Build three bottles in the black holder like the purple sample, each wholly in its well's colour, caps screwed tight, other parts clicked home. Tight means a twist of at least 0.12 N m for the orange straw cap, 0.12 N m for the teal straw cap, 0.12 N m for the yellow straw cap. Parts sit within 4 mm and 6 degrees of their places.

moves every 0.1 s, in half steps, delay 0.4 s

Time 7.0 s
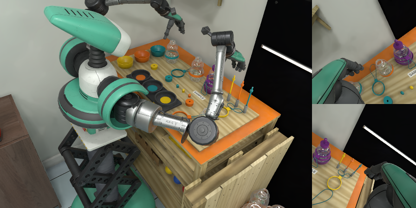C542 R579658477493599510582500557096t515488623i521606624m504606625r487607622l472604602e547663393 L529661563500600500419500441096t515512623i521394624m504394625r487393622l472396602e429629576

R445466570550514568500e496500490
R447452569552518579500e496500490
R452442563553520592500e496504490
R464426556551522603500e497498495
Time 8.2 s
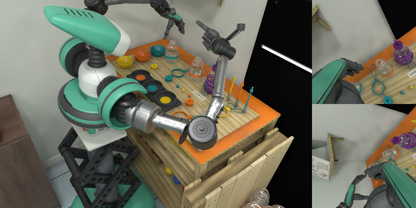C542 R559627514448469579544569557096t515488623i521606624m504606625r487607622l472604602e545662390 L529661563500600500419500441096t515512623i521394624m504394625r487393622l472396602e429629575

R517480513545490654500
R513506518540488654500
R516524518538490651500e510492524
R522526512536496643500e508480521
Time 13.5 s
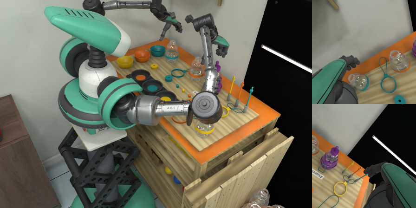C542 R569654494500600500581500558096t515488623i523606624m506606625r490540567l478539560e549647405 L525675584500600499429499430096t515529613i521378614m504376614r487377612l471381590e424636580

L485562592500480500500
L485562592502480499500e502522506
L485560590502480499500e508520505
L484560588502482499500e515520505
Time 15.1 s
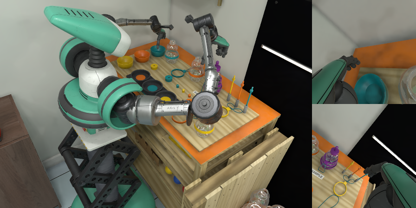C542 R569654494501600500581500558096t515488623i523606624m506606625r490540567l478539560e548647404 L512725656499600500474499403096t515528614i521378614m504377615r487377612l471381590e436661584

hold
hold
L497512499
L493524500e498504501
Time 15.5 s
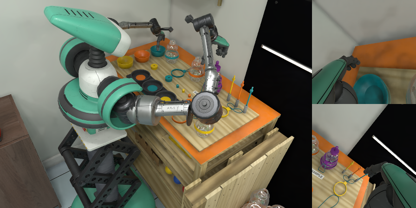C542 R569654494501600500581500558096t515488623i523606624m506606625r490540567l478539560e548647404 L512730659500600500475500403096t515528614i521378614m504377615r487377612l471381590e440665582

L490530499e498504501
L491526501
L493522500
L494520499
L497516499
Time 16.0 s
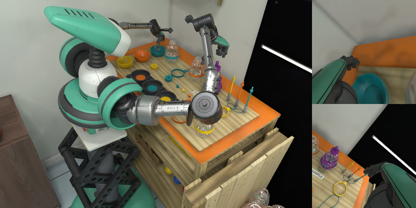C542 R569654493500600500581500558096t515488623i523606624m506606625r490540567l478539560e548647404 L512732659500600500475500403096t515528614i521378614m504377615r487377612l471381590e440666583

L498512501
L500506500
hold
hold
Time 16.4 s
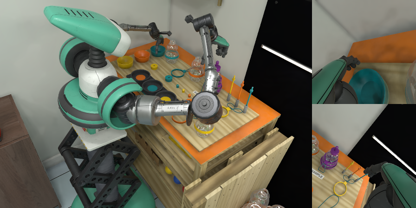C542 R569654494500600500581500558096t515488623i523606624m506606625r490540567l478539560e548647404 L510737658500600500475500403096t515528614i521378614m504377615r487377612l471381590e440667583

hold
hold
Lt500497501i500504502m500503502r500504503l501500501
Lt500493504i500510506m500509506r500510506l501505505
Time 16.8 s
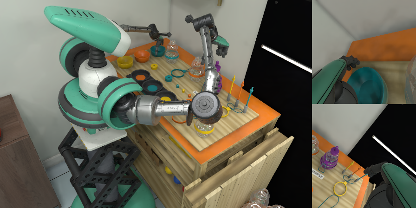C542 R569654494500600500581500558096t515488623i523606624m506606625r490540567l478539560e548647404 L510739659500600500475500403096t515528614i521378614m504377615r487377612l471381590e440668583

Lt500488507i500512508m500512508r500513508l501510509
Lt500489506i500511507m500512507r500513507l500512509
Lt500493504i500511506m500512505r500510504l500511508
Lt500497502i500506503m500505502r500505502
Li500499500m500504501r500503500
Lt500496500i500506502m500503500r500506500l500505503
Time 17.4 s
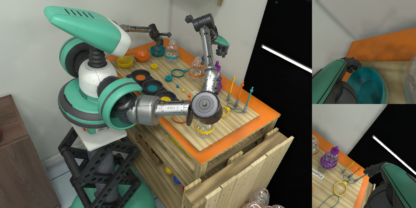C542 R569654494500600500581500558096t515488623i523606624m506606625r490540567l478539560e548647404 L510739659500600500475500403096t515522618i521387620m504386621r488386618l472386596e440668583

Lt500488502i500511503m500505500r500506500
Lt500482503i500514504m500507501
Li500511503r500503501
Lt500482504i499512503m500507501r500503501l501502501
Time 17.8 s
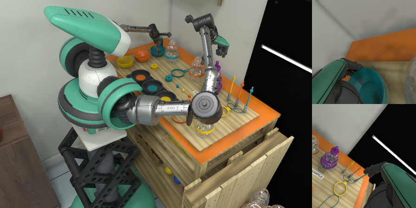C542 R569654494500600500581500558096t515488623i523606624m506606625r490540567l478539560e548647404 L510739659500600500475500403096t515516621i521393624m504395625r488396622l472397603e440668583

Lm500506500
hold
hold
hold
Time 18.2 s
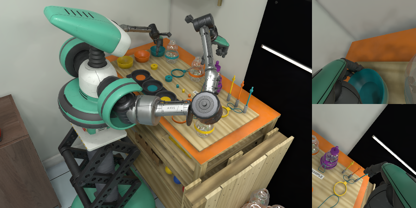C542 R569654493500600500581500558096t515488623i523606624m506606625r490540567l478539560e548647404 L510738658500600500475500403096t515512622i521397625m504398626r488401622l472401605e440668583

L500482500
L498462497t500488502i500508502m500503500
L492440479t500494501i500506501m500502500
L484432456t500498500i500504501r500500499
L476440425t499501499i500503500m500501500r500499500
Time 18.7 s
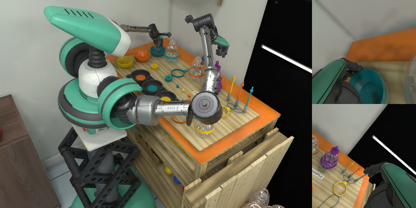C542 R569654493500600500581500558096t515488623i523606624m506606625r490540567l478539560e548647404 L510738658500600500475500403096t515511623i521399626m504400625r488402622l473403606e440668583

L470458403t499503499i501501500r500501500e416456510
L464476390t499503499r500500499e419468506
L465484388t499496501i500502501r500500499e426482502
L467490384t500487503i500505502m500503501r500502500e437492497
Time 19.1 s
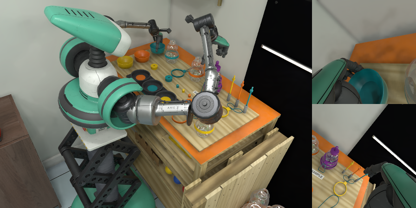C542 R569654494500600500581500558096t515488623i523606624m506606625r490540567l478539560e548647404 L509729654500600500475500403095t516509623i521399626m504399625r488402622l473403606e433661585

L471488383t500483503i499508502m500505500r500504501
L476490383499500503500i499510502
L482492381t500482504i499516501m500512500r500503501l500504502
L488490380t499489503i500512500m501510500l500505502
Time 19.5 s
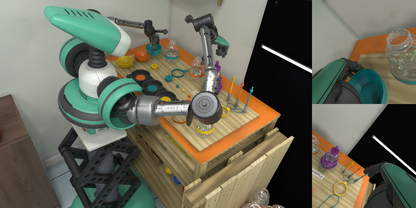C542 R569654493500600500581500558096t515488623i523606624m506606625r490540567l478539560e548647404 L503723637501600501475501403096t515513622i521399625m504399625r488402621l473403606e416655586

L494490381t499491503i500507500r500501500e508486497
L500490380t499492502i500502500m500506500r500501500l500502501
L506492378t499493502r500499500
L513490378t499494502m500505501
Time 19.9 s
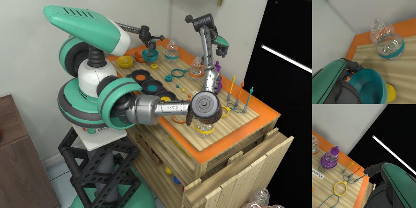C542 R568654493500600500581500558096t515488623i523606624m506606625r490540567l478539560e548647404 L498720610500600501475501403094t515510623i521401626m504400625r487402622l473404607e408654585

L516492379t499495502e568472495
L520496381t500495501i500502500m500504500e582474491
R500500500 L519504384t500495502r500499500e589482487
L517520399e585490485
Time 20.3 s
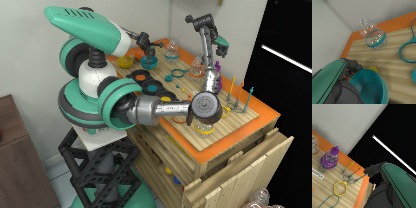C542 R569654494500600500581500558096t515488623i523606624m506606625r490540567l478539560e548647405 L497718586500600501475501403095t515512623i521403625m504402625r487403622l472408608e411652585

L511540420e576502483
L509540454t500495502i500501501r500499500
L503536482
L501518497
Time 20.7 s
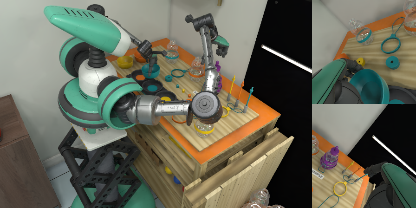C542 R569654494501600500581499558096t515488623i523606624m506606625r490540567l478539560e548646404 L501717563500600501475501403096t515514622i521404625m504402625r487402622l473409608e427647584

Lr500499500
hold
hold
L500500500r500499499
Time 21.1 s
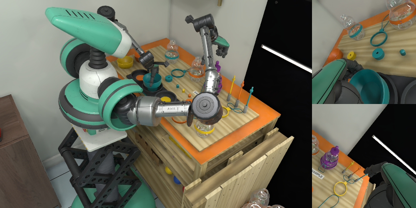C542 R569655493500600500581500558096t515488623i523606624m506606625r490540567l478539560e549648405 L503724552499600501476501403096t515515622i521403625m504402625r487401622l473409608e438649581

L502504503497500502500
L505512508493500504500
L508520509493500504500r500501500
L505528504
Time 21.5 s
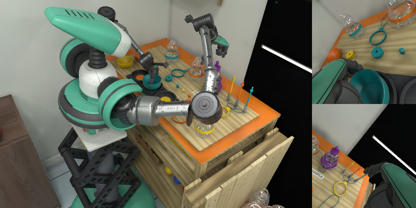C542 R568654494501600500581500558096t515488623i523606624m506606625r490540567l478539560e549648405 L503726551500600501475500403096t515515622i521403625m504401625r487401622l473409608e439649581

L500530500498500501500
L500526500
L500516500
L500508500
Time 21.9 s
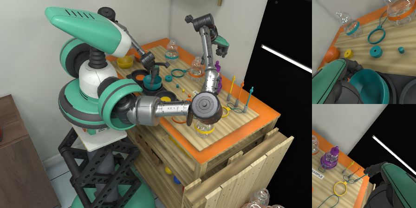C542 R569654494501600500581500558096t515488623i523606624m506606625r490540567l478539560e549648405 L504728553497600497476497403096t515515622i521403625m504401625r487400621l473409608e438650581

hold
hold
L500500500t500497501i500501500m500502500
L500498500t500501500i500501500m500501500
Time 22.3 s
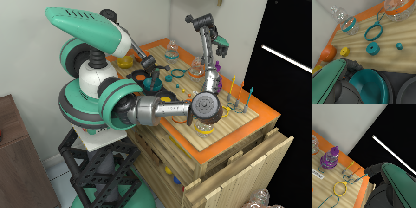C542 R569654494500600500581500558096t515488623i523606624m506606625r490540567l478539560e549648405 L504734553497600496476496403096t515515622i521403625m504401625r487401621l473409608e440653582

Li500499500m500499500r500499500l500499500
Lt500501499i500498500m500498500r500498500l500498499
Lt500501499i500497500m500497500r500497500l500497499
Lt500503498i500497500m500497500r500496500l500496498
Lt500506496i500488496m500488497r500488497l499489495
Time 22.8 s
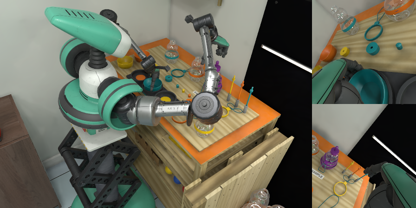C542 R569654494500600500581500558096t515488623i523606624m506606625r490540567l478539560e549648405 L504734553497600497476496403096t515517621i521403625m503401625r487401621l473409608e440653582

L500496500t498510494i500484492m500484494r500485494l499483490
L500484500t499513491i500482490m500483491r501487493l499479486
L498470504t500508494r500490493
L494460520500504500500t501502498m501495496r500493495e468480506
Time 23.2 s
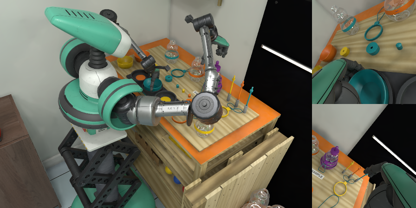C542 R569654494500600500581500558096t515488623i523606624m506606625r490540567l478539560e549648405 L504734553497600496476496403096t515519620i521398625m503397625r487396621l473407608e440653582

L487460543500506500500t501497502e447482510
L481470576502508499500r500499499l499496496e421490517
L473488600502512499500l499496496e402506517
L474494616502514499500
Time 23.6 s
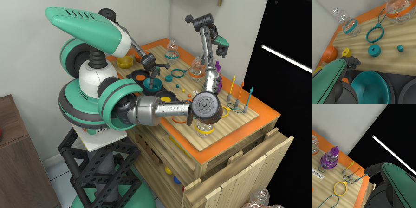C542 R569654494500600500581500558096t515488623i523606624m506606625r490540567l478539560e549648405 L504730553497600496475496403096t515532611i521379615m503378616r487379613l473388597e438652582

L471502615502514499500l499496496
L473500614502512499500l499496496
L471500612502514499500
L470502614503514498500l499496496
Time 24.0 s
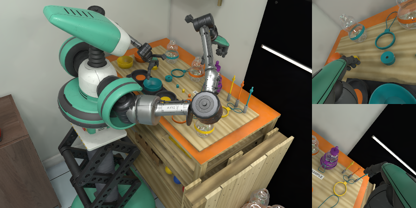C542 R569654493501600500581500558096t515488623i523606624m506606625r490540567l478539560e548646404 L500725569497600497468497405096t515528614i521378614m504378615r487377611l472386595e424650585

L471500615503514498500
L471502615502512499500
L473502614501512497500
L471502615502514496500
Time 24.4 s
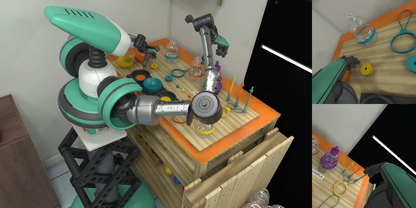C542 R569654494500600500581500558096t515488623i523606624m506606625r490540567l478539560e548647404 L494725592498600498459497409096t515528614i521378614m504378615r487377611l472385594e405655585

L471502612503514498500
L474506601502512499500
L479510584502510499500
L487516558
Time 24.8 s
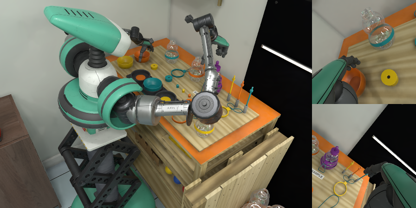C542 R569654494500600500581500558096t515488623i523606624m506606625r490540567l478539560e548647404 L488726616499600498451498413096t515528614i521378614m504378615r487377611l472384593e394660583

L492518533
L499514513
hold
L500498500
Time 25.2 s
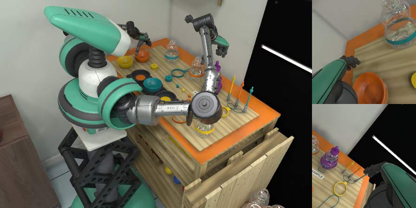C542 R569654494501600500581500558096t515488623i523606624m506606625r490540567l478539560e548647404 L483728635499600499444499417096t515528614i521378614m504378615r487377611l472384593e392662583

hold
hold
L501516497t500495503i500508505m500505504r500505504l500506505
L500530496t500489507i500514509m500511508r500510507l500511509
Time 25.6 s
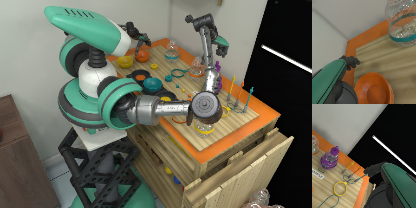C542 R569654494500600500581500558096t515488623i523606624m506606625r490540567l478539560e548647405 L483730638500600500444500417096t515528614i521378614m504378615r487377611l472384593e394662583

L498538494500502500500t500489507i500514509m500512508r500511508l500511508
L498532497m500513506r500512507l500507505
L499526498t500495502i500508503m500506503r500510504
L500518500t500492503m500504501r500506502
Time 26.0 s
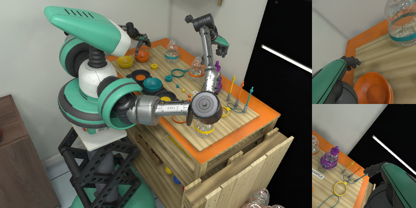C542 R569654494501600500581500558096t515488623i523606624m506606625r490540567l478539560e548647405 L483732638500600500444500417096t515526615i521382617m504380617r487380614l472388597e394662583

Lt500495502i499500500m500504501r500503500
Lt500491503i499503501m500501500r500504500l500501500
L500504500t500484504i500508502m500502500
Lt500478504i500512503m500503500
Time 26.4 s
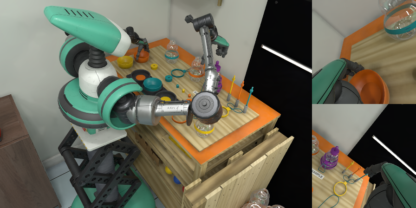C542 R569654494500600500581500558096t515488623i523606624m506606625r490540567l478539560e548647405 L482737637500600500443500418096t515516621i521396625m504394625r487394621l472398604e395664584

Lr500503501
Lt501478505i500513502m500507501l499500500
Lt501485504i500511502m500506501r500502500l499501500
Lt501489503i500508501m500504501r500501500
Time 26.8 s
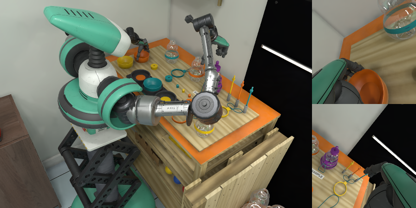C542 R568654493501600500581500558096t515488623i523606624m506606625r490540567l478539560e548647405 L483738637500600500443500418096t515513623i521398625m504396625r487398622l473403606e395664584

Lt501487503r500501500
hold
Lt500490503i500504501m499502500
Lt500486503i500507501m499503500
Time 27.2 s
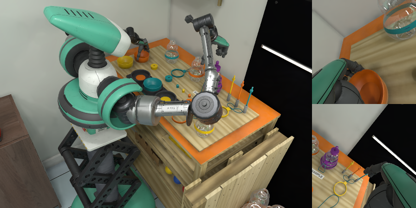C542 R568654493501600500581500558096t515488623i523606624m506606625r490540567l478539560e548647405 L483738637500600500443500418096t515512623i521400626m504398625r488399622l473406607e395664584

Lt501478504i499511501m500505500r500502500
L500494500
L499478498502502499500t501481504
L500456488501512497500t500487503i500506501m500503500
L498438471499526498500t499492502i500505501m500502500
L497438443500540500500t499494501i500504501m500501500
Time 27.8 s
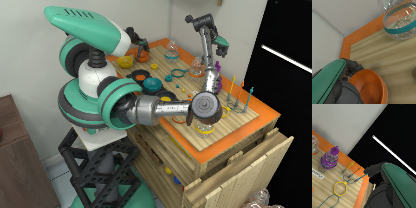C542 R569654493501600500581500558096t515488623i523606624m506606625r490540567l478539560e548647405 L483738637500600500443499418095t515511623i521402625m504399625r488399622l473408608e395664584

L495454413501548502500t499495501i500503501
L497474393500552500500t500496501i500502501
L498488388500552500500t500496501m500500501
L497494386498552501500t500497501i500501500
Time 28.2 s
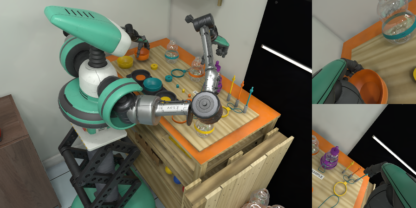C542 R569654494500600500581500558096t515488623i523606624m506606625r490540567l478539560e548647405 L483731635500600500436500423094t515509624i521402625m504399625r488400622l473408608e391663582

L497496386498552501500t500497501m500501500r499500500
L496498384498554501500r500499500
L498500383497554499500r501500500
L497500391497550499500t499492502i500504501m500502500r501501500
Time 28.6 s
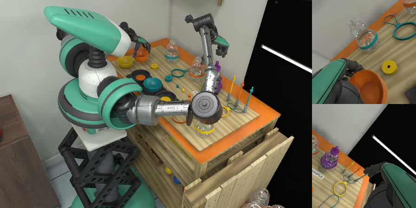C542 R568654494500600500581500558096t515488623i523606624m506606625r490540567l478539560e548647405 L482724618500600501416501445095t515510624i521402626m504399625r487400622l473408608e381666578

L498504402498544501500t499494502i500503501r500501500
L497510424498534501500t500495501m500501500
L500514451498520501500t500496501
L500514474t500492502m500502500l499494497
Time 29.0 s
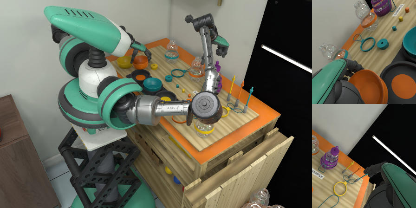C542 R569654494500600500581500558096t515488623i523606624m506606625r490540567l478539560e548647405 L481723592500600501401500483096t515511623i521401625m504398625r487400622l473408608e375668575

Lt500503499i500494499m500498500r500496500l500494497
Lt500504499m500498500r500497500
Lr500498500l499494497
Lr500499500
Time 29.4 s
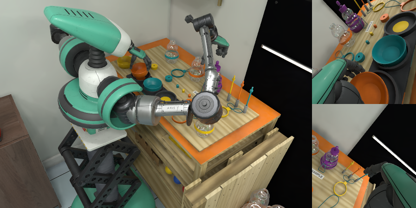C542 R569654494500600500581500558096t515488623i523606624m506606625r490540567l478539560e548647405 L481725577500600501400500507090t515506625i521403626m504399625r487400622l473407608e374668574

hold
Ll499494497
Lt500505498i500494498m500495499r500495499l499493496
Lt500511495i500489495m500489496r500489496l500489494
